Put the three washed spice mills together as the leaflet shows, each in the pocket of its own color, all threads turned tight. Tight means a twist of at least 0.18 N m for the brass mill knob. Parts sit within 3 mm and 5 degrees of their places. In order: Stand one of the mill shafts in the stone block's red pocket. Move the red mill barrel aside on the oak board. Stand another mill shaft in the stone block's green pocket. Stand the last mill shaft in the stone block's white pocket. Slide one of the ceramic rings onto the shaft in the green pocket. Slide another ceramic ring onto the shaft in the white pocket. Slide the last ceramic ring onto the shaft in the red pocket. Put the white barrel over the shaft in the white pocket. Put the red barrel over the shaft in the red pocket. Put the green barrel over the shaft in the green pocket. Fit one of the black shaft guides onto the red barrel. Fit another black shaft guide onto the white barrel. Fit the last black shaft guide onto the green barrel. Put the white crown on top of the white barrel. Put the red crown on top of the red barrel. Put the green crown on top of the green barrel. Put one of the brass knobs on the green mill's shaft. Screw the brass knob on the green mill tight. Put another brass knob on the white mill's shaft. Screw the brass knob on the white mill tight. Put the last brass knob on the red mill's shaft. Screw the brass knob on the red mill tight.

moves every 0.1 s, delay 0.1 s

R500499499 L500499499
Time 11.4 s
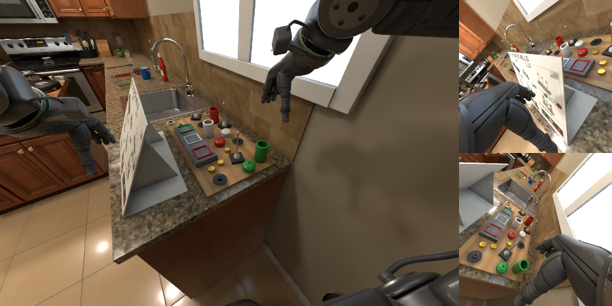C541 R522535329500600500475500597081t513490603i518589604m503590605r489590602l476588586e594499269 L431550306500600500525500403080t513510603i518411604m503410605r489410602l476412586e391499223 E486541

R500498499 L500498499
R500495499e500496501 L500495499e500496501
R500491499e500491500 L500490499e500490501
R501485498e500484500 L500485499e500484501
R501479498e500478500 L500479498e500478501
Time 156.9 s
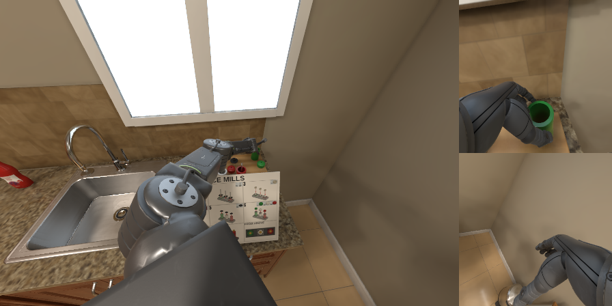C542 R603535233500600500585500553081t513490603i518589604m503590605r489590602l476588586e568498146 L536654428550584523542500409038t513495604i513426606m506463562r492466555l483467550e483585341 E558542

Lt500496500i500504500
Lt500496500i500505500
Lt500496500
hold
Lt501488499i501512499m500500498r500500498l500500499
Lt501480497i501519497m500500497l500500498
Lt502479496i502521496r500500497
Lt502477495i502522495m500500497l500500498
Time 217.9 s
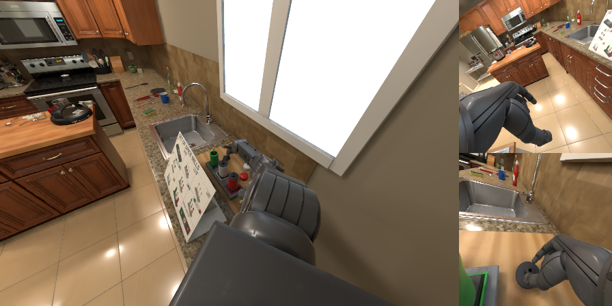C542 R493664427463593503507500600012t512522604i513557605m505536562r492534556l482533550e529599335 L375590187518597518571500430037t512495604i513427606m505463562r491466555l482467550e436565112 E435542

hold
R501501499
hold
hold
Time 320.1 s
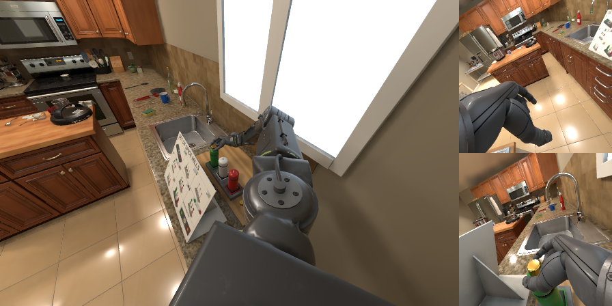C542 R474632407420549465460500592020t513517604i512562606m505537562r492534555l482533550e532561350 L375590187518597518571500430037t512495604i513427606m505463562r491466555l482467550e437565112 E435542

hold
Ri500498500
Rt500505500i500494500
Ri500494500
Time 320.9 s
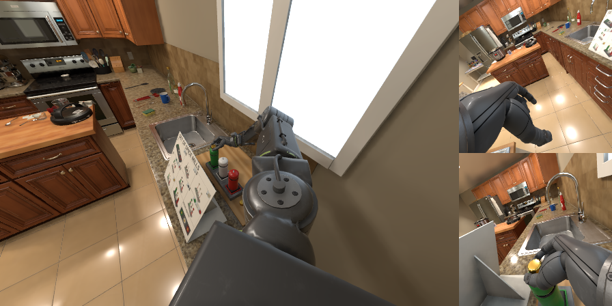C542 R474632407420548465460500591010t513523604i513553606m505537562r492534555l482533550e531561350 L375590187518597518571500430037t512495604i513427606m505463562r491466555l482467550e436565112 E435542

Rt499500500i500497499
Rt501515495i502483493m500500499r500500499l500500499
Rt503529487i505471484m500500497r500500497l500500498
Rt505537480i508465478l501500498
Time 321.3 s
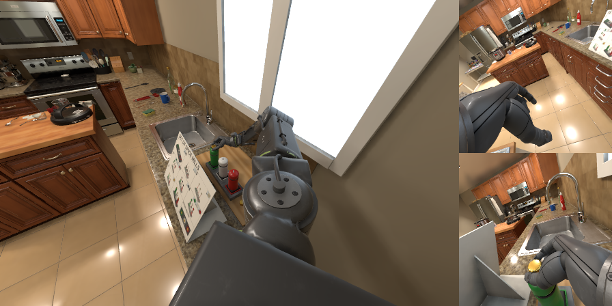C542 R474632407420548465460500591006t513525604i513549605m505537561r492534555l482533550e531561350 L375590187518597518571500430037t512495604i513427606m505463562r491466555l482467550e436565112 E435542

R501500499500503500500t504532484i506471483m500500498l501500498
R500500498500509500500t502525489i504479489m500500498r500500498l501501498e517497496
R500500498500515500500m500500498r500500498
R501499497500520500500m500500498r500500498l500500498
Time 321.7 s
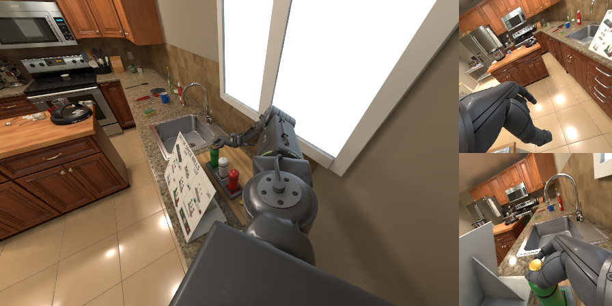C542 R473632407418548468464500593003t514527603i514547604m505539558r492534552l483534547e532561350 L376590187518597518571500430037t512495604i513427606m505463562r491466555l482467550e437565112 E435542

R502499498500523500500t503528487i505475486m500500498r500500498l500500498
R501499498500524500500t504531485i506472484m500500498r500500498
R501499498500524499500t503528486i505474485m500500498r500501498l500500498
R500499497500524499500t502524490i504480490r500501498
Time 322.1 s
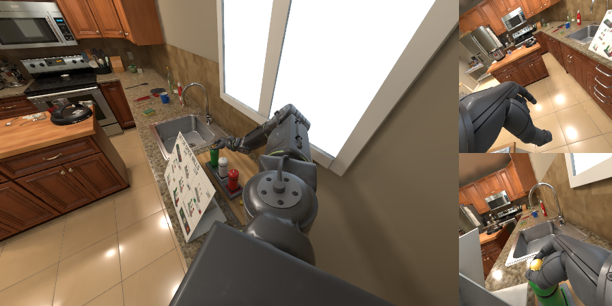C542 R473632408413548490488499599002t514527603i514545604m505540555r492534549l482534545e541559347 L375590187518597518571500430037t512495604i513427606m505463562r491466555l482467550e436565112 E435542

R501499497499524499500l500501499
R501499497499525500500r500501499l500501499
R502500497499525500500
R502500498500525499500
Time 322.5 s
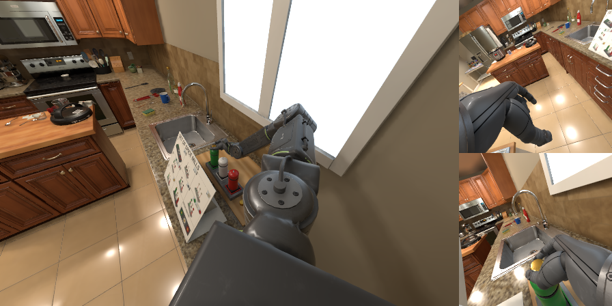C542 R473632408413547512514500599002t514527603i514544603m505540554r492535548l482535543e545558346 L375590187518597518571500430037t512495604i513427606m505463562r491466555l482467550e436565112 E435542

R502500498500524499500
R502500498500522498500t502525489m500498500r499501499
R502500498499517499500
Rt502529485i504480488
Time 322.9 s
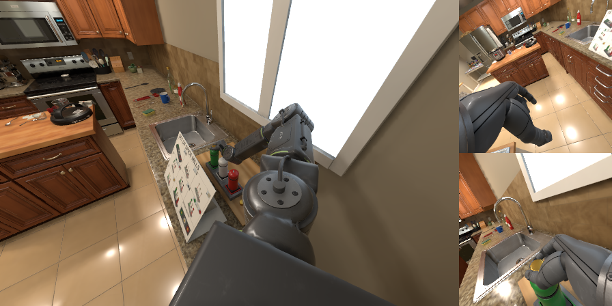C542 R473632408419548534538500592002t514527603i514543603m505540553r491536547l482535543e544558346 L375590187518597518571500430037t512495604i513427606m505463562r491466555l482467550e436565112 E435542

Rt503533483i505477486
Rt503534481i505476484
Rt503533482
Ri505477485
Rt502525489i503483490m500499500
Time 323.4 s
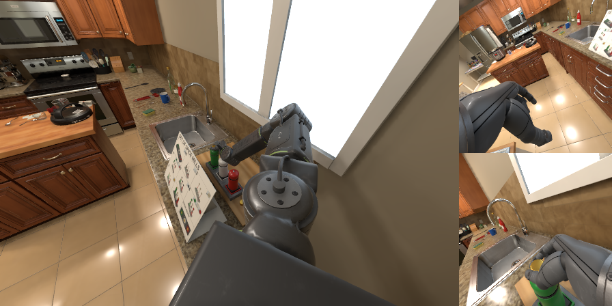C542 R473632409421548538544500590001t514527603i515542603m505540553r491536547l482535543e543558347 L375590187518597518571500430037t512495604i513427606m505463562r491466555l482467550e436565112 E435542

R502500499501499500500t500508498i501495498m500500501
R502500499501496500500t500499500i500501500
R502499500501488500500t500499500i500501500
R502499500500479500500t500499500i500501500
R502498501500470500500t500499500i500501500
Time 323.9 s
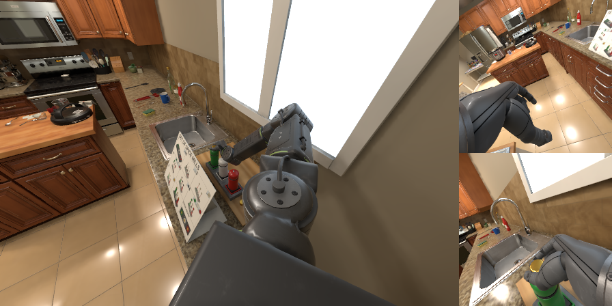C542 R473632409419548533537500593006t515524604i515545603m505540554r491536547l482535543e543558347 L375590187518597518571500430037t512495604i513427606m505463562r491466555l482467550e436565112 E435542

R503499501500466500500t499494500i499509501m500500502r500499502l500500501
R504499501500463499500t498490500i498517501m500497504r500499503l500499503
R504501501500463498500i497519501m500497506r501497504l501498504
R503502501500463498500t499496501i498512501m500498503r500499505l501499504
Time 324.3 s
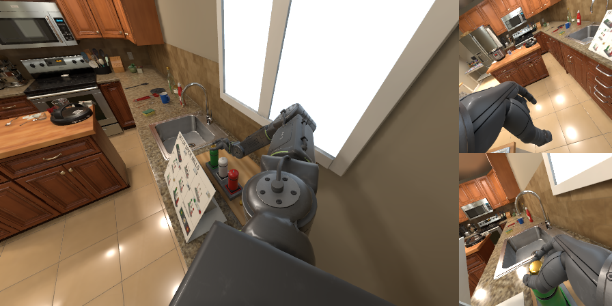C542 R473631408412547502501499600018t514517604i514557605m505539557r491535549l481534545e545558346 L375590187518597518571500430037t512495604i513427606m505463562r491466555l482467550e436565112 E435542

R502502500499464498500t499500501i499502501m500500502e471514508
R501502498498469498500i500498500m500499503r500501503l500500502
R501502497498479498500t500502500r500500502
Rt500501500r500500502l500500501
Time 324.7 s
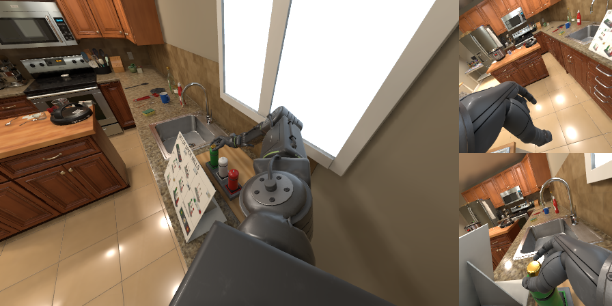C542 R474631408418549470465499594022t513516605i512563605m505537561r492534554l482533548e537561348 L375590187518597518571500430037t512495604i513427606m505463562r491466555l482467550e436565112 E435542

Rl500500501
hold
R501499498
Rt500502500i500499500
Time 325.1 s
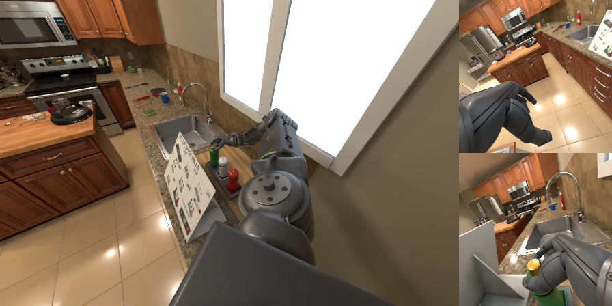C542 R474632407420549465459500591021t513516605i512563605m505536562r491534555l482533549e534563349 L375590187518597518571500430037t512495604i513427606m505463562r491466555l482467550e436565112 E435542

Rt500505500i500496500
Rt500505500
Rt500505500i500495500
Rt500505500i500495500
Rt500505500i500495500
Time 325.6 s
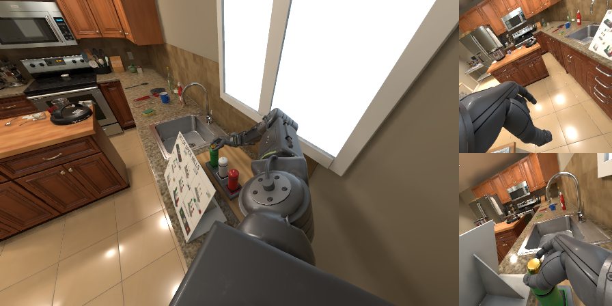C542 R474632407420549465459500591014t513521605i513559605m505536562r491534555l482533550e534563349 L375590187518597518571500430037t512495604i513427606m505463562r491466555l482467550e436565112 E435542

Rt499505500i500495500
Rt499505500i500495500
Rt499500499i500495500
Ri500494500
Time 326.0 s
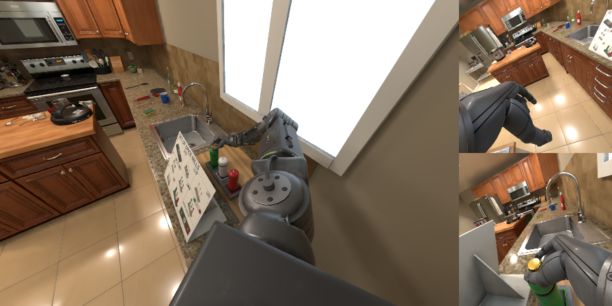C542 R474632407420549465459500591008t513524605i513554606m505536562r491534555l482533550e534563349 L375590187518597518571500430037t512495604i513427606m505463562r491466555l482467550e436565112 E435542

Rt501516495i502487496
Rt503532487i505474487m500500498r500500498l501500498
Rt504540479i507468479m500500497
R501499499500505501500t503532485i505475486r500500498
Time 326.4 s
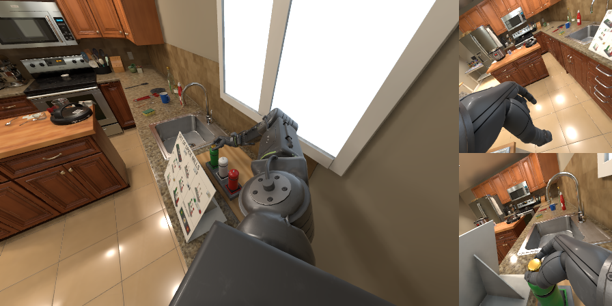C542 R474632407420549465459500591005t514526604i513550605m505537561r491534555l482533549e534563349 L375590187518597518571500430037t512495604i513427606m505463562r491466555l482467550e436565112 E435542

R500500498500510501500m500500498r500500498l501500498
R500499498500516501500m500500498r500500498
R501499498500521500500m500500498r500500498l500500498
R501499498500523500500m500500498r500500498l500500498
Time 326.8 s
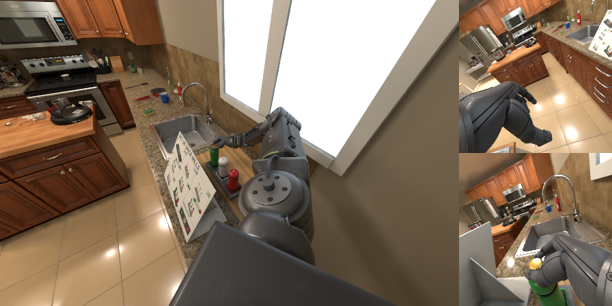C542 R473632407417548471467500594003t514528604i514548604m505538558r492534552l483533547e537562348 L375590187518597518571500430037t512495604i513427606m505463562r491466555l482467550e436565112 E435542

R501499498500524500500
R501499497500524500500i504478488m500500498r500500498l500501498
R501499497500524500500
R501499497499525499500
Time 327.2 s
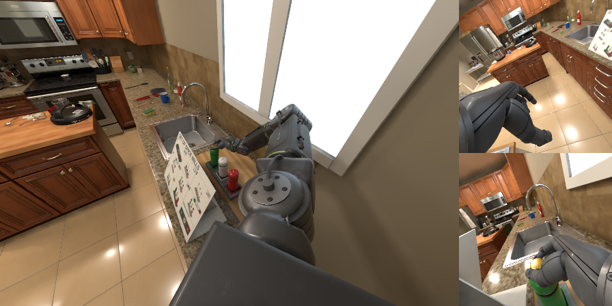C542 R473632408412548493492499600001t515530603i514546603m505540555r492534550l482533545e543559347 L375590187518597518571500430037t512495604i513427606m505463562r491466555l482467550e436565112 E435542

R502499497499525499500t502527487i504481490r500501498l500501499
R502499498499526499500t503531484i504478487
R502500498500525499500t503534480i505475484
R502500498500524499500t504537477i506472481r500501499
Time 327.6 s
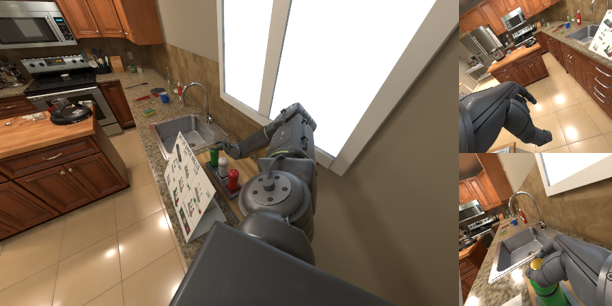C542 R473632408413547516519500598000t514530603i514545603m505541554r492535548l482535543e545558346 L375590187518597518571500430037t512495604i513427606m505463562r491466555l482467550e436565112 E435542

R502500497500521499500t504536478i506474482
R502500498499516499500i505475483r500501499
hold
R501500499
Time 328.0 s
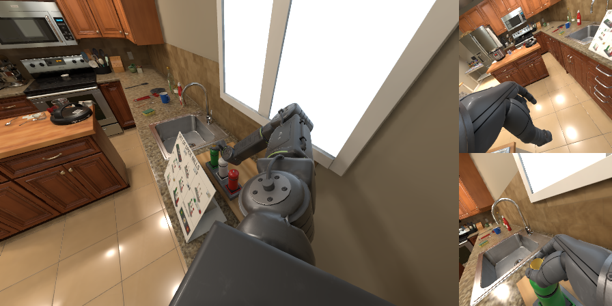C542 R473632408420548536541499591000t515530603i515543602m505541554r492535547l482535543e543558347 L375590187518597518571500430037t512495604i513427606m505463562r491466555l482467550e436565112 E435542

hold
hold
hold
hold
Rt501524489i502484491m500499500
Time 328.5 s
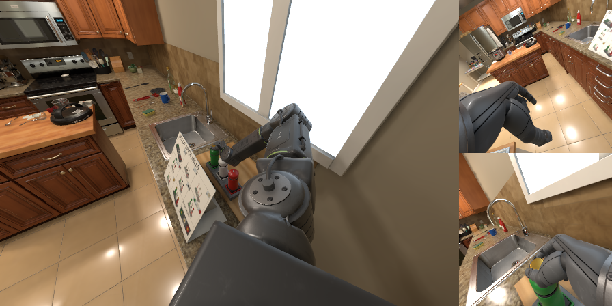C542 R473632409421548538544500590000t515530603i515543602m505541554r492536547l482535543e542558347 L375590187518597518571500430037t512495604i513427606m505463562r491466555l482467550e436565112 E435542

R502499499t500504499i500497499m500500501
R503499498t500499500i500501500
R504498498t499499500i499501500
R504498498t500499500i500501500
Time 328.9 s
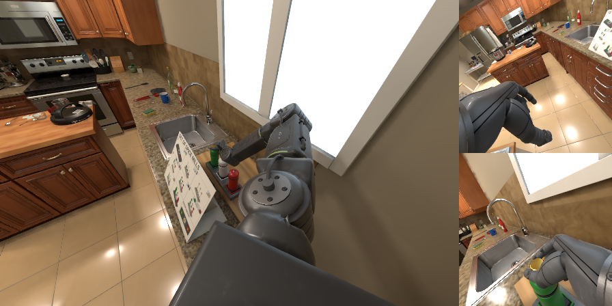C542 R474632408421548538544500590003t516527604i515545603m505541554r492536547l482535543e543558347 L375590187518597518571500430037t512495604i513427606m505463562r491466555l482467550e436565112 E435542

R505497498t500499500i500502500
Rt499492500i499511501m500498503r500500502l500500502
Rt497489500i498517502m500496506r500499503l500499503
Rt497490501i498517502m500498504r500498506l500498505
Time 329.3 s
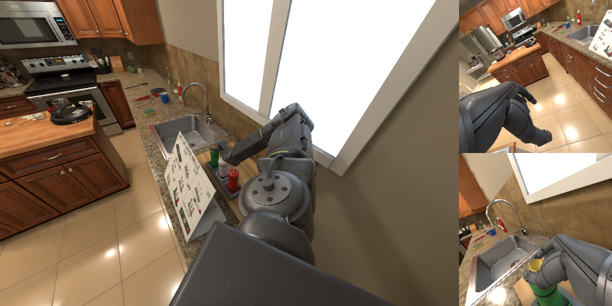C542 R475631408421548539544500590011t515522604i515551604m505540556r492536548l482535544e543558347 L375590187518597518571500430037t512495604i513427606m505463562r491466555l482467550e436565112 E435542

Ri498508501m500498504
Rt499499500m500499503l500500502
Rr500500502l501500501
Ri500499500r500500502l501500501
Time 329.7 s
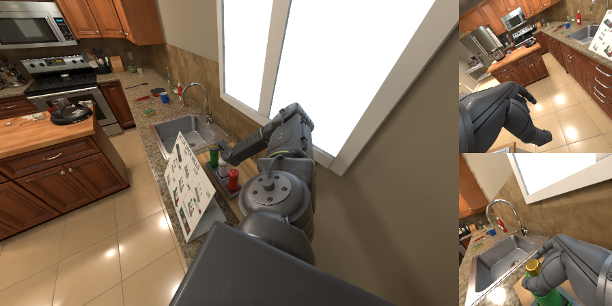C542 R475631408422549539544500590022t513515604i512563605m505537562r492534553l482533548e544558347 L375590187518597518571500430037t512495604i513427606m505463562r491466555l482467550e436565112 E435542

hold
R501500500r500500502l500500501
Rl500500501
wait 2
R499501500500498500500
R497501501500496500500t500506500i500494500r500500499
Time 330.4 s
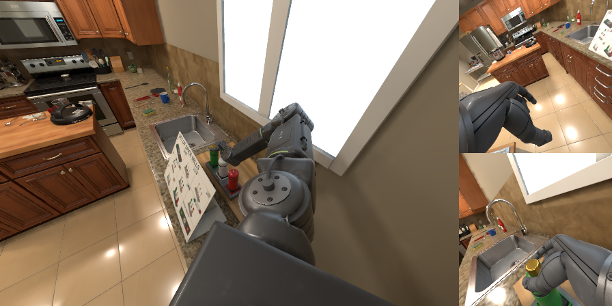C542 R475631408421549539544500590021t513516604i513563605m505536562r492534556l482533550e543558347 L375590187518597518571500430037t512495604i513427606m505463562r491466555l482467550e436565112 E435542

R497501502500488500500t500501500i500499500r499500500
R498499501501479501500t501507499i501493499r500500499
R500499501501471501500t500498500i500502500r500500501
R502499501500466500500r500500501
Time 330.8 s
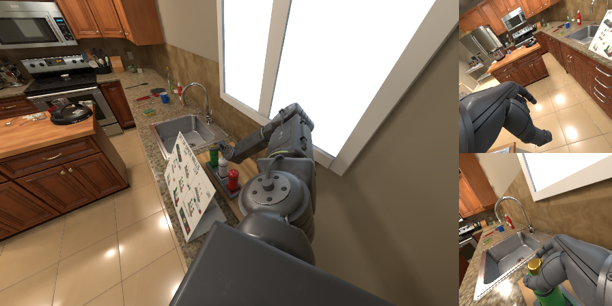C542 R473632409416548527531500595015t513520604i513559605m505536562r492534555l482533550e544558347 L375590187518597518571500430037t512495604i513427606m505463562r491466555l482467550e436565112 E435542

R503500501500464499500r500500501
R503500501500463498500r500500499
R502501500500463498500r500500499
R502502499499464498500
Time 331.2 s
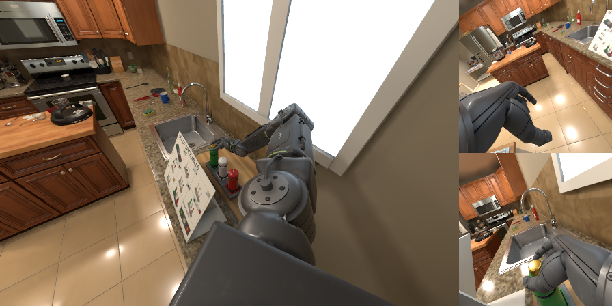C542 R473631409412547494493498600020t513517604i513562605m505537562r492534556l482533550e543558347 L375590187518597518571500430037t512495604i513427606m505463562r491466555l482467550e436565112 E435542

R502503498498468498500
R502502497498478498500
hold
R501499497
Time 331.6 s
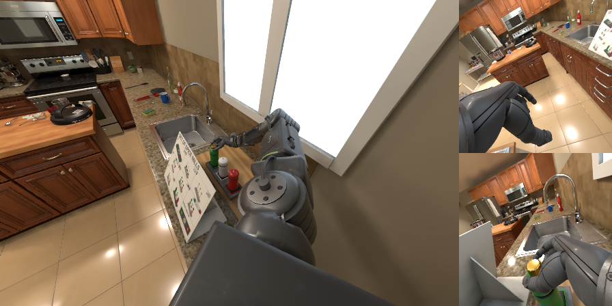C542 R474632408419549466461500592020t513517604i513562605m505537562r492534555l482533550e536563348 L375590187518597518571500430037t512495604i513427606m505463562r491466555l482467550e436565112 E435542

hold
hold
hold
Rt500504500i500496500
hold
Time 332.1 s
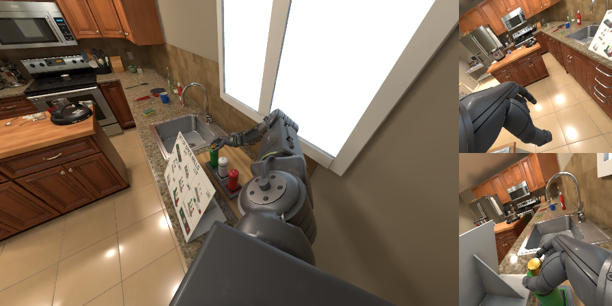C542 R474632407420549465460500591020t513517604i513562605m505537562r492534555l482533550e535564349 L375590187518597518571500430037t512495604i513427606m505463562r491466555l482467550e436565112 E435542

Rt500504500i500496500
Rt500503500i500496500
Rt499503500i499496500
Rt499503500i499495500
